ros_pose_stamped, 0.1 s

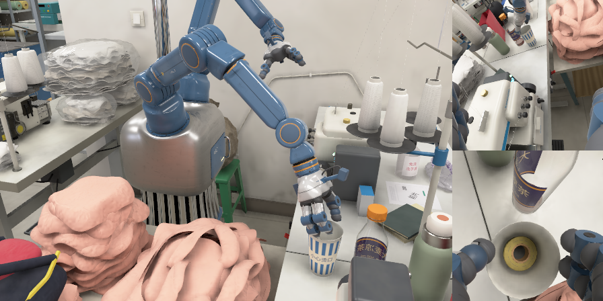R 605 -516 147, 46 -29 -84, -36 -92 13, 59, tips 0 -41 116, 15 39 118, -16 42 118. L 399 48 371, 31 -84 -45, -90 -11 -42, 115, tips 0 72 116, 15 -71 117, -15 -71 117. Camera 597 -1296 670, -26 87 -42, 96 28 -2
right_pose: {position: {x: 0.6048, y: -0.5161, z: 0.1470}, orientation: {x: 0.945, y: -0.160, z: 0.262, w: 0.112}}
right_gripper: {position: 0.0593}
right_thumb: {thumb_x: 0.0000, thumb_y: -0.0415, thumb_z: 0.1161}
right_index: {index_x: 0.0150, index_y: 0.0388, index_z: 0.1178}
right_middle: {middle_x: -0.0158, middle_y: 0.0420, middle_z: 0.1180}
left_pose: {position: {x: 0.3991, y: 0.0480, z: 0.3710}, orientation: {x: 0.560, y: -0.641, z: 0.491, w: 0.189}}
left_gripper: {position: 0.1146}
left_thumb: {thumb_x: 0.0000, thumb_y: 0.0720, thumb_z: 0.1156}
left_index: {index_x: 0.0152, index_y: -0.0707, index_z: 0.1173}
left_middle: {middle_x: -0.0152, middle_y: -0.0707, middle_z: 0.1173}

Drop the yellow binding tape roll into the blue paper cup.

right_pose: {position: {x: 0.6051, y: -0.5161, z: 0.1536}, orientation: {x: 0.945, y: -0.160, z: 0.262, w: 0.112}}
right_gripper: {position: 0.0797}
right_thumb: {thumb_x: 0.0000, thumb_y: -0.0518, thumb_z: 0.1160}
right_index: {index_x: 0.0150, index_y: 0.0501, index_z: 0.1172}
right_middle: {middle_x: -0.0148, middle_y: 0.0510, middle_z: 0.1180}
left_pose: {position: {x: 0.3991, y: 0.0480, z: 0.3710}, orientation: {x: 0.559, y: -0.641, z: 0.491, w: 0.189}}
